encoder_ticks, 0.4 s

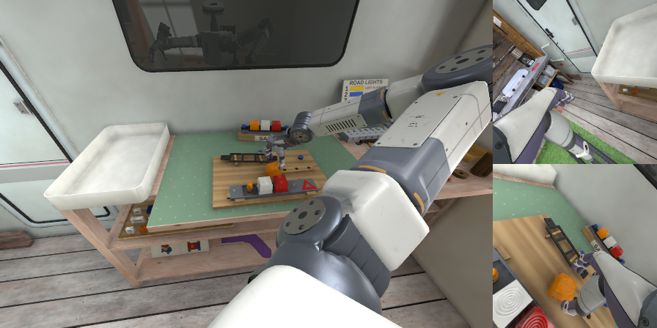R joints 43 124 -77 112 74 -24 45, 307 -644 90, 0 0 -100, 84 -55 0, 63, tips 15 7 124, 24 86 125, 7 86 125, -10 40 66, -21 39 60. L joints 89 14 -68 86 53 -97 62, 625 2 258, 0 0 -100, -100 0 0, 96, tips 15 12 123, 21 -106 124, 4 -106 125, -13 -107 122, -28 -104 102. Torso joints 650. Base. Head -59 39. Camera 94 -73 553, 40 -67 -63, -86 -52 0
2537,3456,1171,3321,2893,1781,2555,63,15,7,124,24,86,125,7,86,125,-10,40,66,-21,39,60,3063,2211,1279,3024,2646,948,2751,96,15,12,123,21,-106,124,4,-106,125,-13,-107,122,-28,-104,102,650,0,0,2048,1379,2488

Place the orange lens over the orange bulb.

2550,3432,1138,3315,2829,1790,2603,64,15,8,125,24,86,125,7,87,125,-10,41,65,-21,39,59,3063,2211,1279,3024,2646,948,2751,96,15,12,123,21,-106,124,4,-106,125,-13,-107,122,-28,-104,102,650,0,0,2048,1379,2488
